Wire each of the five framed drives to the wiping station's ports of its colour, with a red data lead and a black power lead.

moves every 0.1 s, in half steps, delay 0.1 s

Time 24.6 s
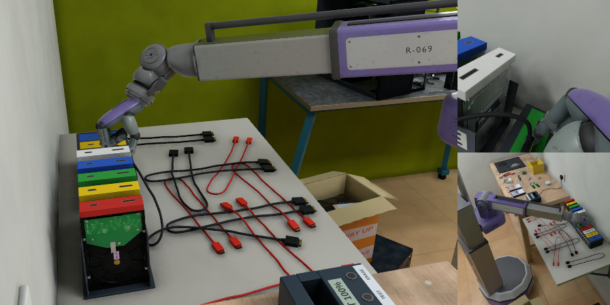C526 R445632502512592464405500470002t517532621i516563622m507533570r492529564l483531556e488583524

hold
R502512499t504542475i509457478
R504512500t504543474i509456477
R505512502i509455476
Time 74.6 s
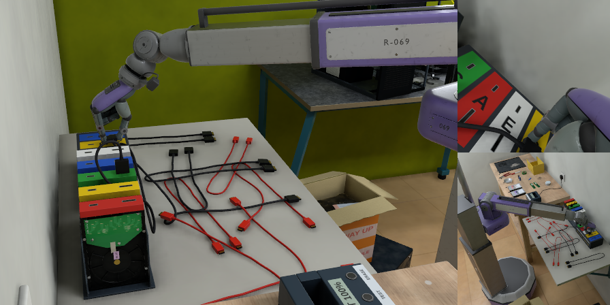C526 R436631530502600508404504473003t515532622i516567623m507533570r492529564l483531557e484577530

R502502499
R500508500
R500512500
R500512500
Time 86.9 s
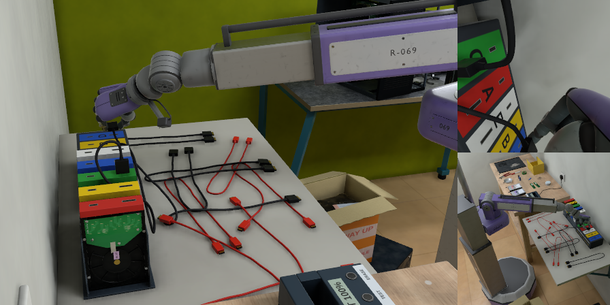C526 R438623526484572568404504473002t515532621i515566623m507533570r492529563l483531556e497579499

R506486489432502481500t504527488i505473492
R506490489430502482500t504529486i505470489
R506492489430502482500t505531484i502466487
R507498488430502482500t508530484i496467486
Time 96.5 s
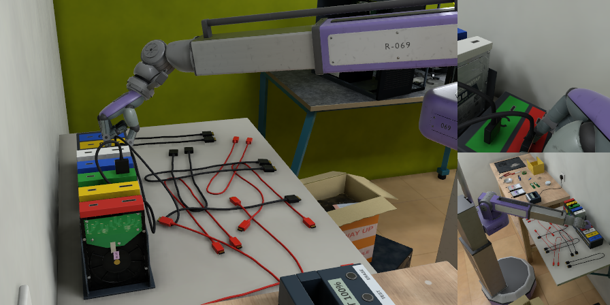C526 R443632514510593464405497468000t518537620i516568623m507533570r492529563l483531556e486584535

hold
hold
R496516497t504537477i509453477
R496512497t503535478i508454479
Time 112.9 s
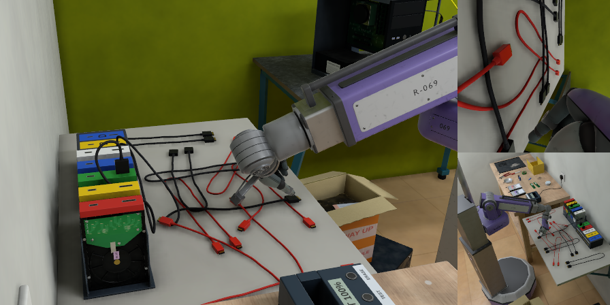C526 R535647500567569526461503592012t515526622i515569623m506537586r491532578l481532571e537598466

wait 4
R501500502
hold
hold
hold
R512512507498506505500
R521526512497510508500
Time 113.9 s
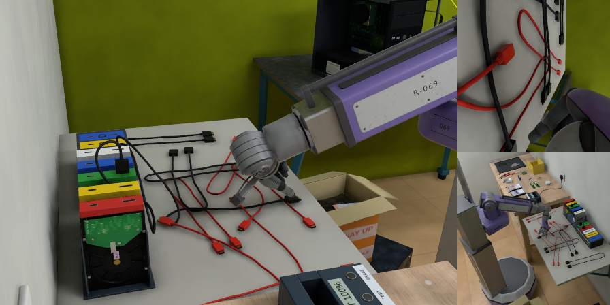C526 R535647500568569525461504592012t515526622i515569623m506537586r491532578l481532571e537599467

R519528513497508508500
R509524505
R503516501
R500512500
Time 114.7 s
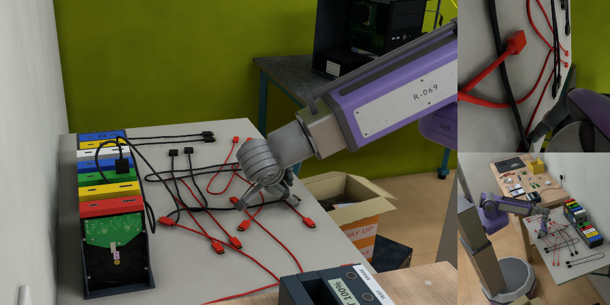C526 R538654502565572521466503594012t514526622i515569623m506537586r491532578l481532571e539603469

hold
Rt501504500i501495499
Rt501505500i501493499
Rt501506500i501494499
Rt501505500i501496500
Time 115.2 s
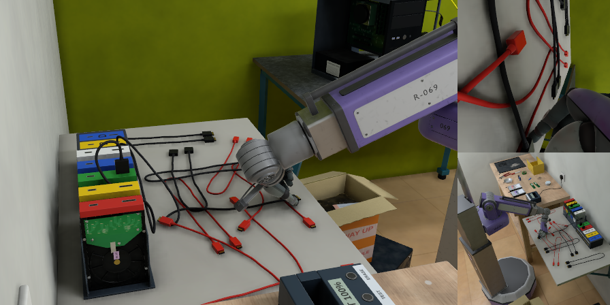C526 R538654502565572522466503594010t514528622i515569623m506537586r491532578l481532571e539603469

Rt501505500
Rt501506500
Rt502504499l501500500
Rt503509496i502490498m500499497r500499497l501500498
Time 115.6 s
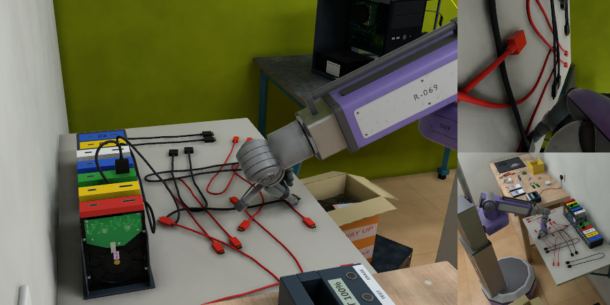C526 R538654502565572522466503594006t513532623i515568623m506537586r491532578l481532571e539603469

Rt503514494i502484497m500498496r500499496l502499496
Rm500498496r500499496
Rm500498496r500499496l502500496
Ri503483497m500498496r500499496l502500496
R500502500m500499496r500499496l501499496
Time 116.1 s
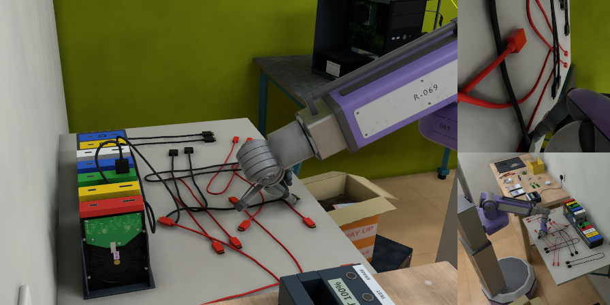C526 R538654502565572522466503594002t514534621i515568623m506535582r491531575l483531566e539603469

R500496500m500499496r500499496l501499496
R500486500m500499496r500499496l500499496
R500476500t502515495m500499496r500499496
R500466500t501511497i500492498m500499496r500499496l500500498
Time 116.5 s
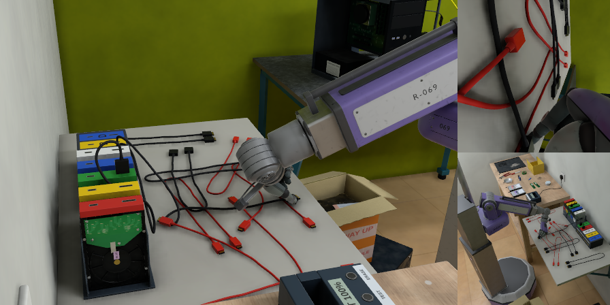C526 R538653502565573522466503594003t515532622i516565623m507533577r492529570l483530561e539602469

R500456500t501507498i500496499m500499496r500500496l501501499
R503462501t501508498m500500497
R503478501m500500499l501501501
Rt501507498i501493499m500501501
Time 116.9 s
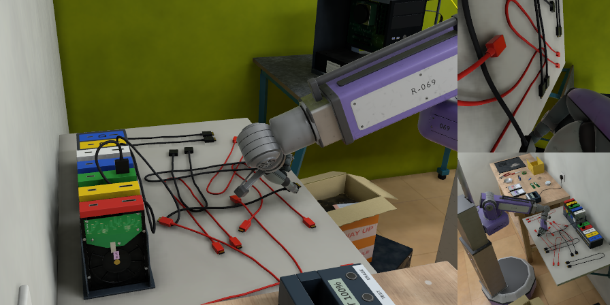C526 R538646502565573521465504594003t515532622i515567623m507532572r492529567l484531558e540596469

hold
hold
hold
hold
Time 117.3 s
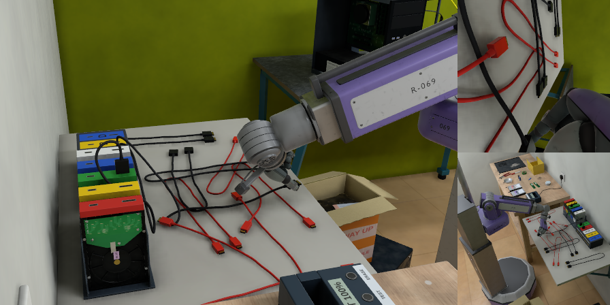C526 R538645502565573521465504594003t515533622i516567623m507533573r492529567l484531558e540595469

hold
hold
R489470496t500507498i501491499m500500501r500501499l500500502
R479440488498498501500t501512496i502485497r500501498
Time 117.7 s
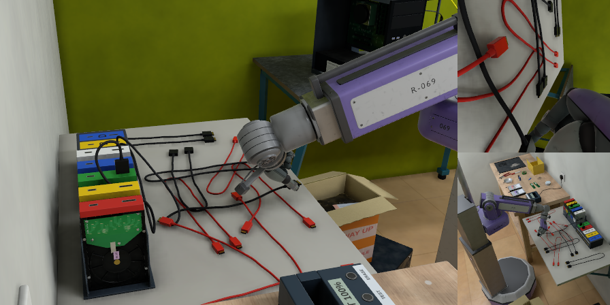C526 R538645502565573521466504594003t515533622i516567623m507533573r492529567l484531558e540595469

R463416478493494503500t501514495i502483496m500500499r500500497l500500501
R453410471487488506500t502518493i503480495m500500497l501500499
R445406462481482511500t502522491i503478494r500500497
R439406456476476514500t503525489i504474492
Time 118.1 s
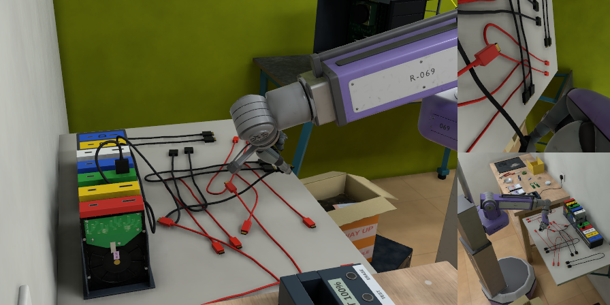C526 R533633499564574521463506593002t515532622i516566623m507533573r492529566l483531559e537582467

R435410451471472518500t503528487i504471490m500499498
R431414448469470519500t504530485i505468488r499500498
R431420446466468521500t505531485i504466487
R429424443464466521500
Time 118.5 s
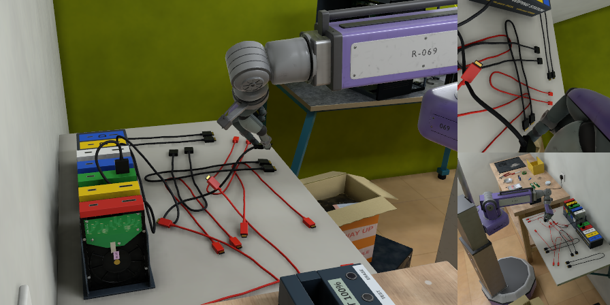C526 R518614489551584516445517582000t513534621i517566623m507532570r492529565l483531557e535563464

R427428439462464522500t507531484
R426434436460462523500
R425440434458462524500
R424444432456460525500
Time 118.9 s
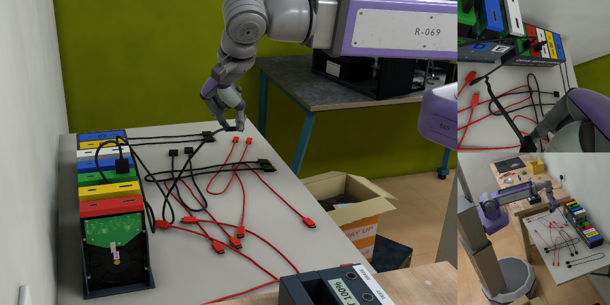C526 R503600476536593505425526561001t514533621i515566623m507532570r492529565l483531557e533547465

R422452428454458528500
R421460427452456529500
R421470427452456529500
R423478426450454530500
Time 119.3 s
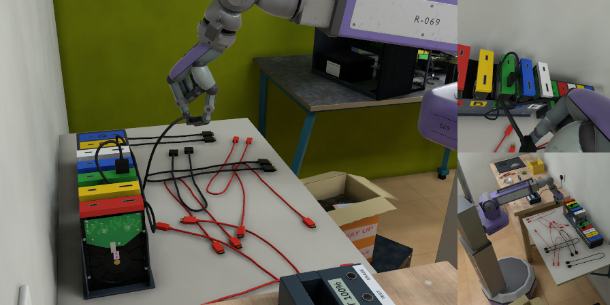C526 R490592464523597488409526534000t514534621i515566623m507532570r492529565l483531557e529540468

R428494428450456530500
R432508426450456530500
R437532428449456528500
R444550432453458527500
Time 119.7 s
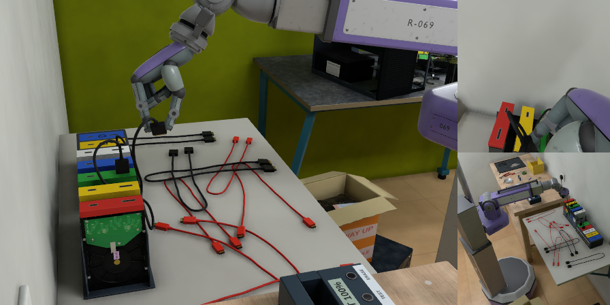C526 R473589446512591460401510494000t515534621i515566623m507532570r492529565l483531557e519545474

R460566448464470521500
R479570464478484515500
R492564479488494508500
R499550489
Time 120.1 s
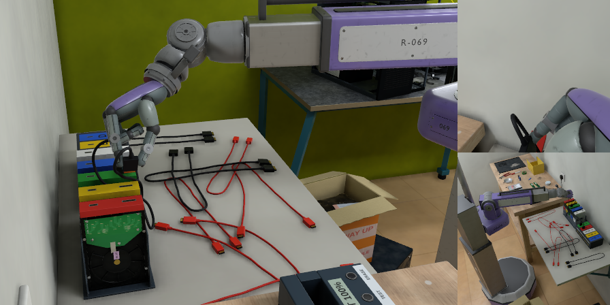C526 R465599435511581443404493472000t515534621i515566623m507532570r492529565l483531557e510563476

R503530496t503524490i504473492l500500499
Rt502515495i502483496m500500499r500499497
Rt502513495i502484496r500500498
Rt502514495
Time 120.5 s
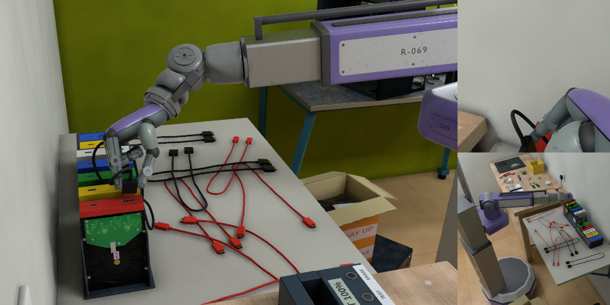C526 R464608433510579440405490471001t514533622i515566623m507532569r492529564l482531556e509570475

Rl501500501
hold
R498502501494500496500
R496508502485502492500t502516494i502485497m500500501
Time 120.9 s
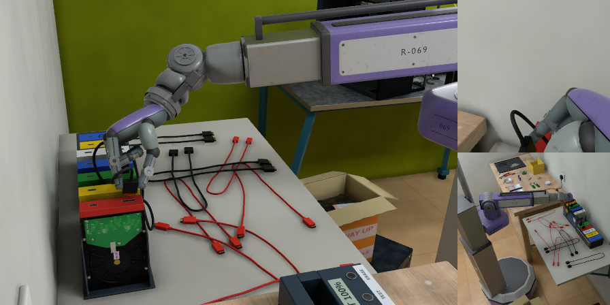C526 R464608433510579440405490471002t515532622i515566623m507532569r492529563l483531556e509570475

R497512504483502492500
R501512502489502494500
R502508499t502518494i502484496
R500508500
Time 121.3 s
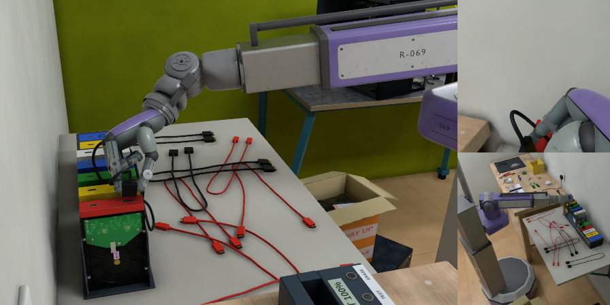C526 R464610433513574433404492473002t515532622i515565623m507532570r492529563l483531556e508574478

R499506503506500504500
R500504504519500507500t502521492i503480495
R501502502530502508500t502523490i504476493
R500500500536502510500t502526488i505472491
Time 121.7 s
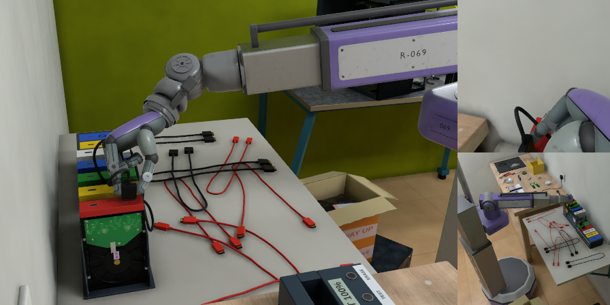C526 R464611433511576437404492473001t517533622i515567623m507532570r492529563l483531556e508573477

R501500497536504510500t502529486i506469489
R503500496536502510500t502531484i506465487
R503500496529502506500t502533483i507464486
R502502499518500500500
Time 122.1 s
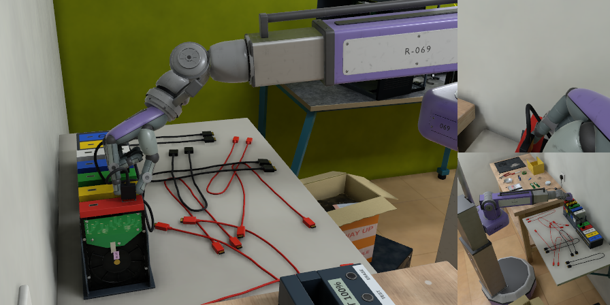C526 R464611434505589455404492473000t519534622i515566623m507532570r492529563l483531556e511567469

R501502502508500494500t501532483
R501502502506500489500
R501504502505500487500
R499504503505500487500
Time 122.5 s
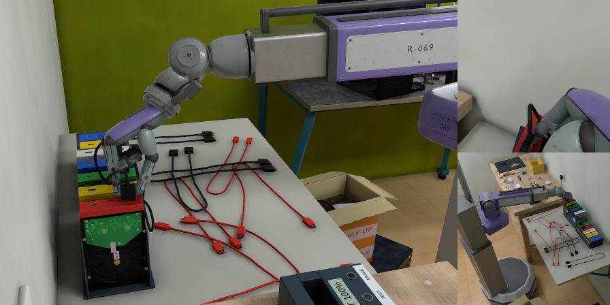C526 R464610433508593463404497472000t519535621i515567623m507532570r492529563l483531556e510564466

R499504503
R501504502502500499500
R502506504500500504500
R502506504
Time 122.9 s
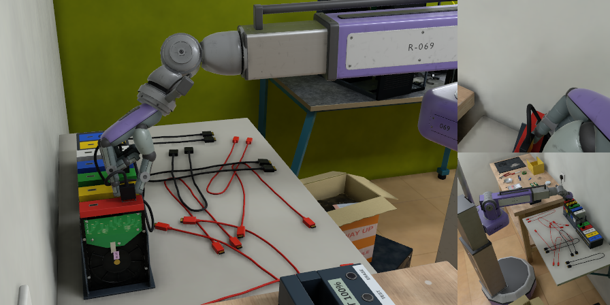C526 R463610433512593464404502472000t519535622i515567623m507532570r492529563l483531556e508563466

hold
hold
R500506504502494499500t502540475i509454478
R501506506502488499500t503542473i510452476
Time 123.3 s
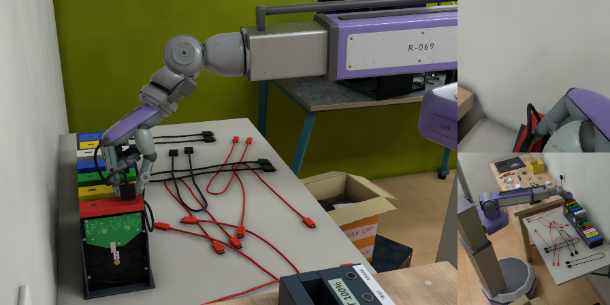C526 R463610433510593464404500472000t519535622i515567623m507532570r492529563l483531556e509564466

R501508506502488499500i510452475
R502508504i510451474
R502510504
R504510505
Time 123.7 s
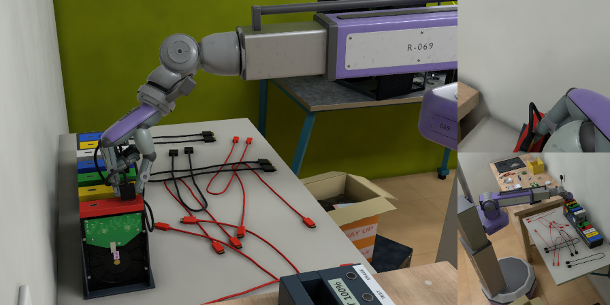C526 R464611433513593465406500466000t520537621i515568623m507532570r492529563l483531556e507564467

R504512505t501539475
R501512502
R496512502t501537476i511448473
R494514501
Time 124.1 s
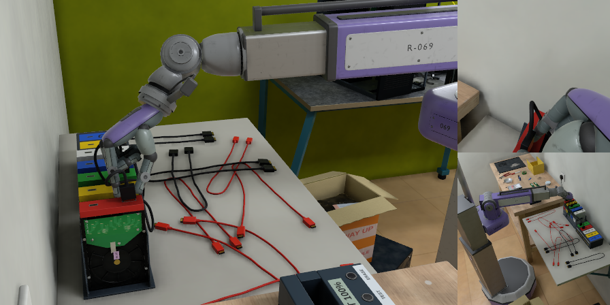C526 R464611434513593464406500466000t520538620i515569623m507532570r492529563l483531556e507564467

R494516501
R496516500
R500516500t502539473i510450475
R503518501
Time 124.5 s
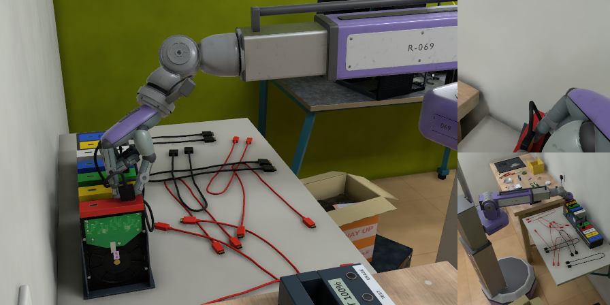C526 R464611433513593465406500466000t521538621i515569623m507532570r492529563l483531556e506565467

R504518503
R501518502
R496518502
R491520500t501535476
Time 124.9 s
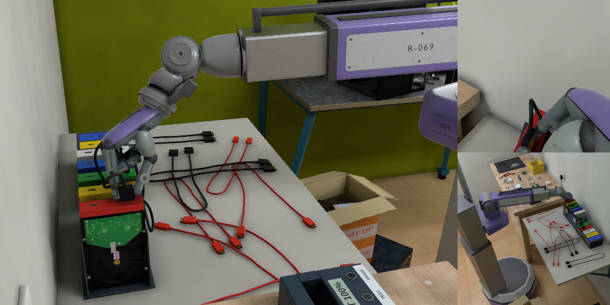C526 R464612434513593465406500466000t521541619i515571623m507532570r492529563l483531556e507565467

R490518498
R492518497
R495520498
R497520499
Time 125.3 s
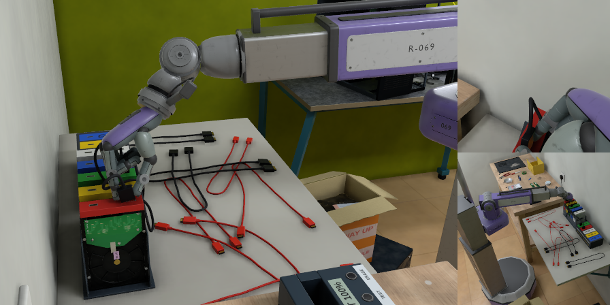C526 R464612434513593465406500466000t523541619i515571623m507532570r492529563l483531556e506566467

R497522499502502499500
R495522498
hold
hold
R496518497
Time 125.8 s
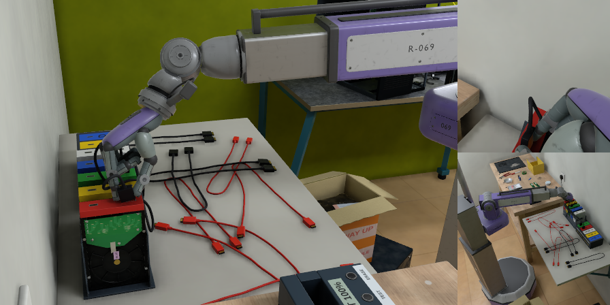C526 R464612434513593464406500466000t523541619i515571623m507532570r492529563l483531556e507566467

R497512499t499534478i510449477
R497508499t499533479i510450478
R498506501
hold
Rt499532480i510451479
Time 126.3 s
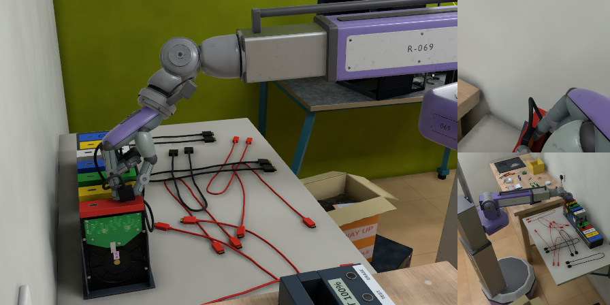C526 R464612434513593465406500466000t523541619i514572623m507532570r492529563l483531556e507565467

hold
hold
R500502500t498527485i508456484
R500498500t497524488i507461487
R500496500t497521490i506464489
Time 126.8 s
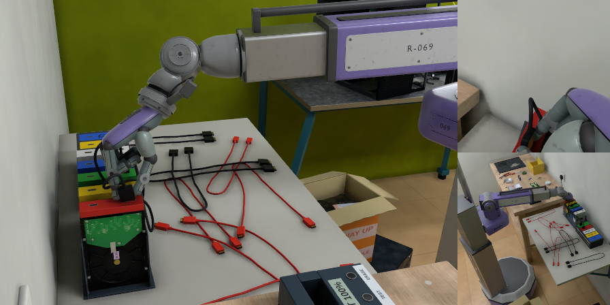C526 R464612434513593465406501466000t522540619i514572623m507532570r492529563l483531556e507565467

R501494502t497521490i505467490
R501494502t497521490i505469491
R501494502t498521491i502471492
R502494499t497522490i496473492
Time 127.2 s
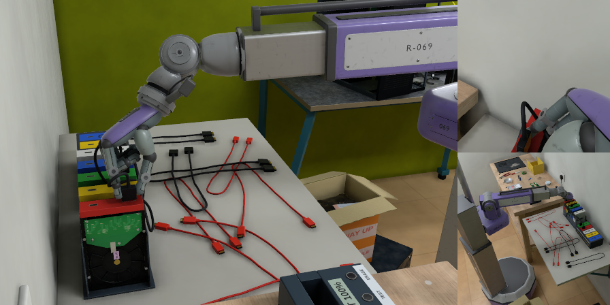C526 R464611434513593465406501467000t521535622i523568624m507532570r492529563l483531556e507564467

Rt497522490i497474492
Rt499519492i500477494
Rt499521491i504476493
Rt499522491i504475493
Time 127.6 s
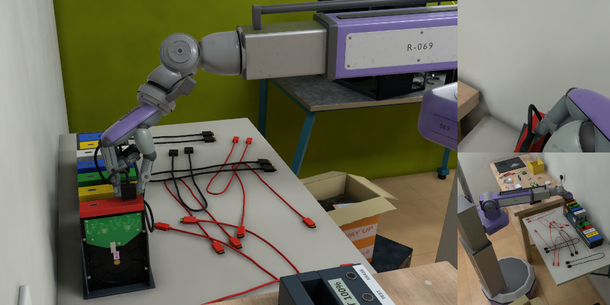C526 R464610433513593465406501467000t519535622i515568623m507532570r492529563l483531556e507563467

hold
hold
R503500501498496505500
R504502503498494510500
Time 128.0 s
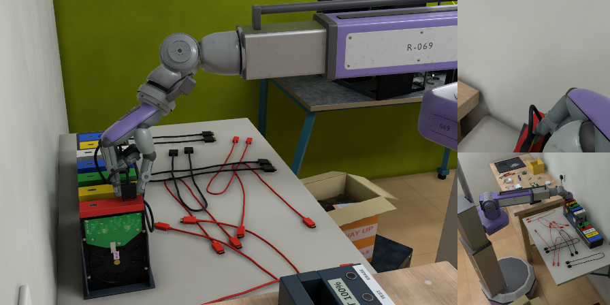C526 R464610433513593465406501467000t518535622i515567623m507532570r492529563l483531556e507564467

R502504504
R501506502
R501508502
R501510502
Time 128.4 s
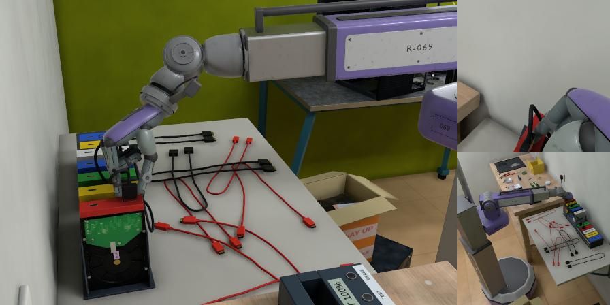C526 R464611433510593464407496464000t518535622i515567623m507532570r492529563l483531556e508565468

R499510503
R500510504
R500510504501500497500
R500510504502500495500
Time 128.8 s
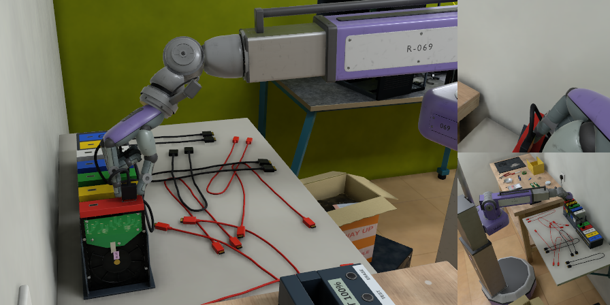C526 R464611434510593464407496464000t519535622i515568623m507532570r492529563l483531556e508565468

R501510502505500491500
R501510502506500489500
R500510500504498489500
R500510500502498490500
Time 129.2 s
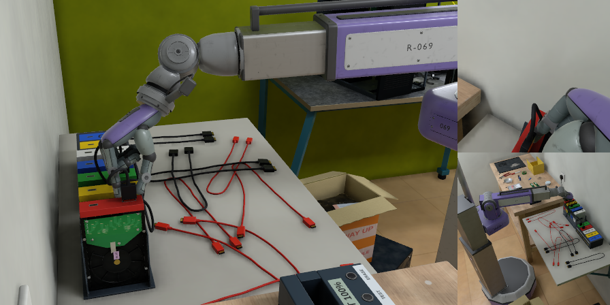C526 R464611434515593465407502464000t519536622i515568623m507532570r492529563l483531556e506564467

R501510502503500496500
R501510502501500502500
hold
hold
